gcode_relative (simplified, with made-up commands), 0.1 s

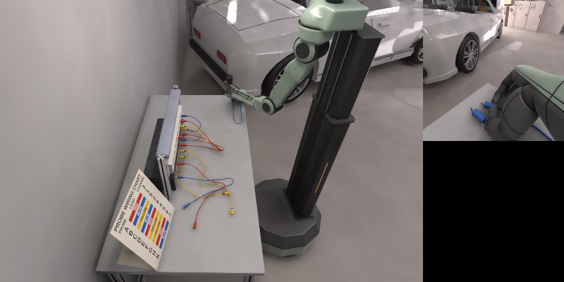R 252 -575 819, 14 -51 -85, -96 -27 0, 0, tips 22 41 128, 25 67 131, 8 53 77, -14 50 69. Base. Camera 651 1068 1977, -9 -72 -68, -99 13 -1

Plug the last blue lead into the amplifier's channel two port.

G91 G1 X0.0 Y0.0 Z3.6 A0.0 B0.0 C0.0 S0.3
M100 (middle) 0.0 1.0 -1.1
M100 (ring) 0.0 0.9 -0.3
